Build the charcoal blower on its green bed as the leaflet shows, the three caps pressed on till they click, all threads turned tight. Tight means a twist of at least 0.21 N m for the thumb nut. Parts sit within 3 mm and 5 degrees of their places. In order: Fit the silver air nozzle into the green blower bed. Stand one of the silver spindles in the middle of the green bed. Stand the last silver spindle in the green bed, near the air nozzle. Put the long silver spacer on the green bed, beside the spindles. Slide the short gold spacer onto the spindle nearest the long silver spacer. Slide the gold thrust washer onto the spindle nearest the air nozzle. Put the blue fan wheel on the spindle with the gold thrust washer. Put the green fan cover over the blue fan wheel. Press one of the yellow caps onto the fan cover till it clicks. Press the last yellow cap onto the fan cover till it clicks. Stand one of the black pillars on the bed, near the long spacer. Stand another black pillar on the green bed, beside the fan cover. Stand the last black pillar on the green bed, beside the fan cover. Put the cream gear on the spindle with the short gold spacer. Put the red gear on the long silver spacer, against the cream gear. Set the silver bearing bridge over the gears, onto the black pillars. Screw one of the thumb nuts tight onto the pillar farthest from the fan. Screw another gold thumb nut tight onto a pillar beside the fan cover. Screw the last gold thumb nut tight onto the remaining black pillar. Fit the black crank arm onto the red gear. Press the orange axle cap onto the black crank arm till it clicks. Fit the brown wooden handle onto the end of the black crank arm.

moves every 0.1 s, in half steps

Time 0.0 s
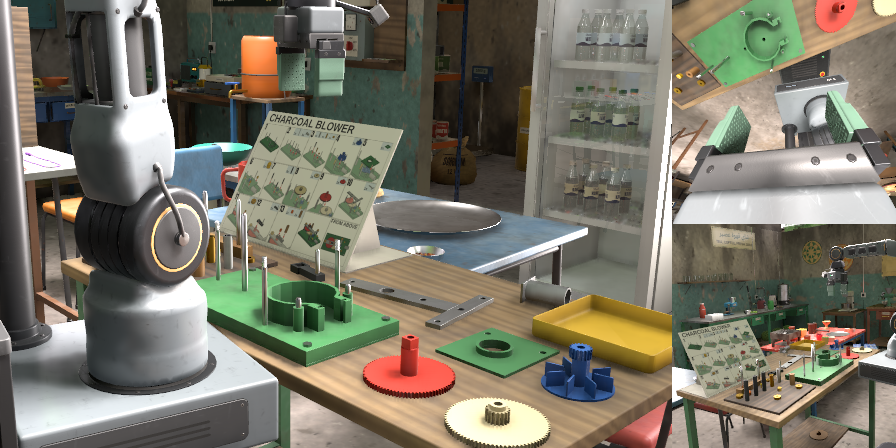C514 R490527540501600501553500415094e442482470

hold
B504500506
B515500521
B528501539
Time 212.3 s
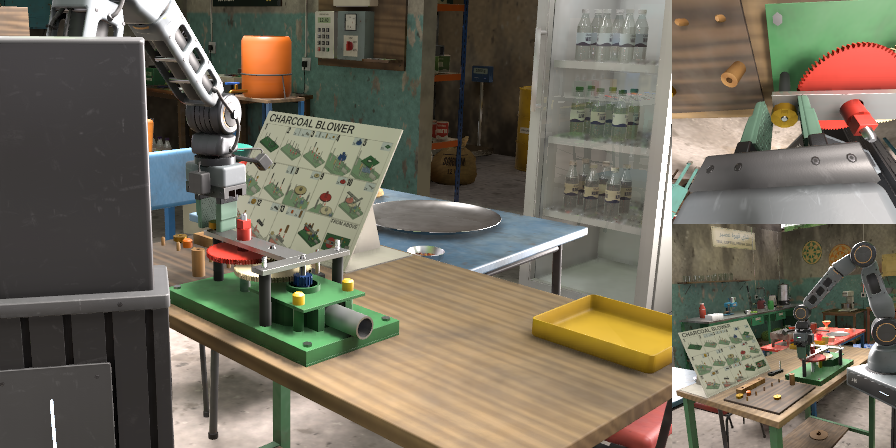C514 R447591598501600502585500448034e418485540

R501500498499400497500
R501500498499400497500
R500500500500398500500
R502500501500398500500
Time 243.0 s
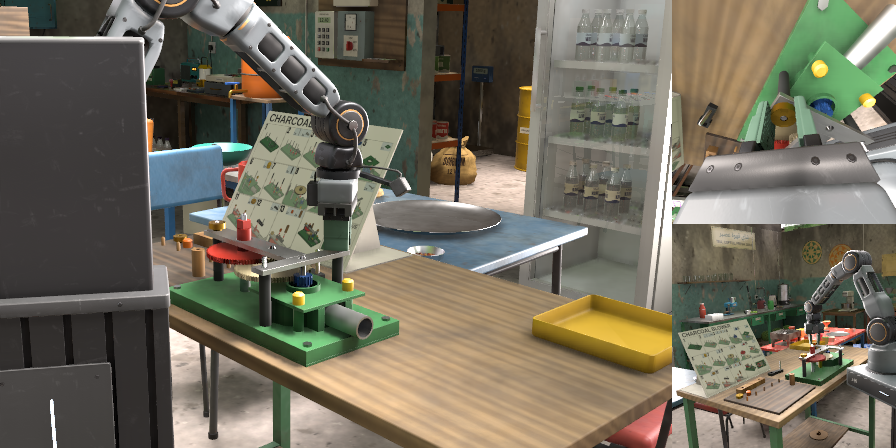C514 R500591570501600500481500402027e439490537

R502500501500604500500
R502500501500606500500
R502500501500606500500
R500500500500604500500
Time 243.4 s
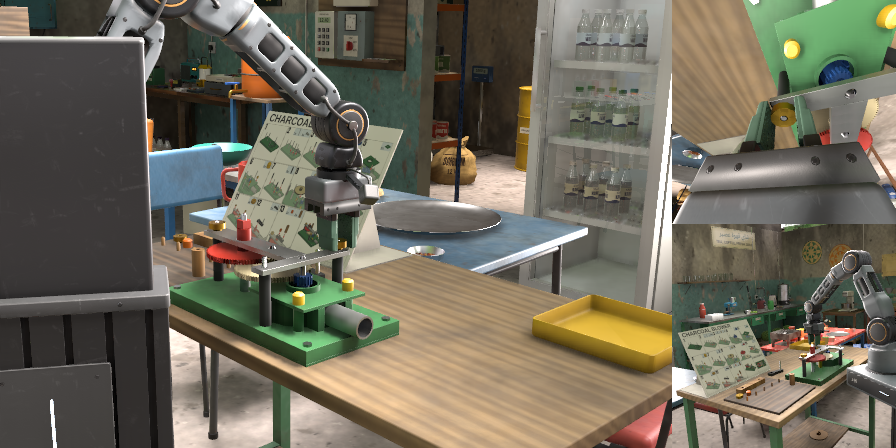C514 R500591570501600500416501446027e440490537

R500500500500604500500
R500500500500604500500
R500500500500604500500
R500500500500606500500
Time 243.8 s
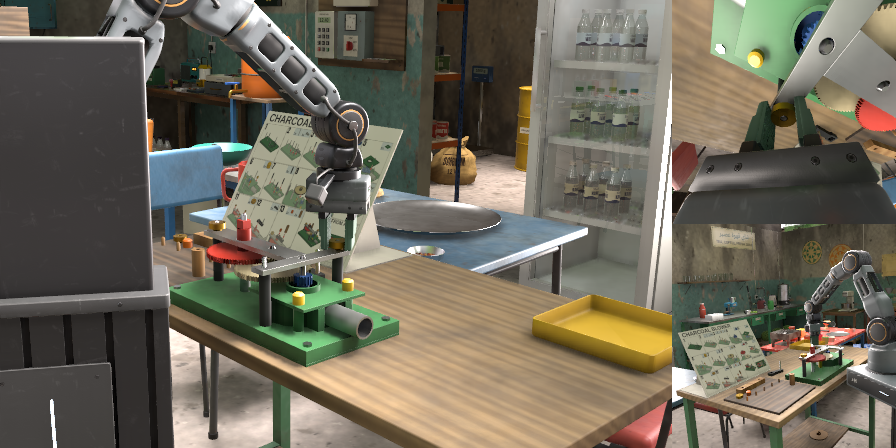C514 R500591570501600500403501523027e439490537

R500500500500606500500
R500500500500598500500
R500500500500560500500
hold
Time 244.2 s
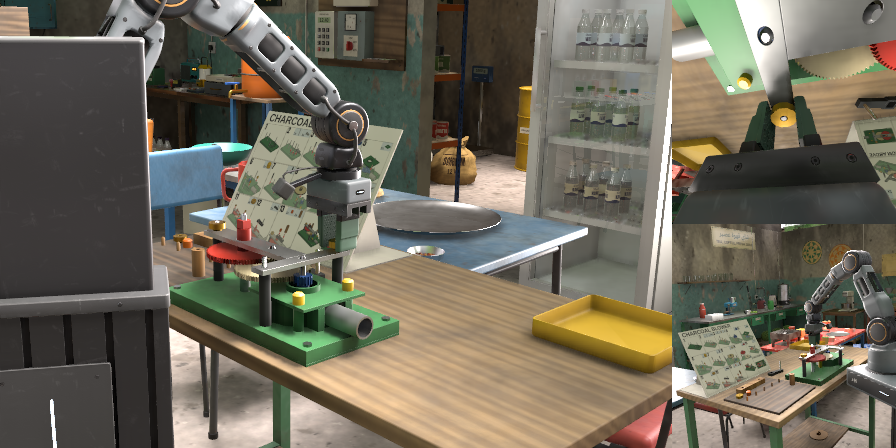C514 R500591570501600500431500572027e439490537

hold
R500500500500500500500
R500500500500500500510
R500500500500500500507
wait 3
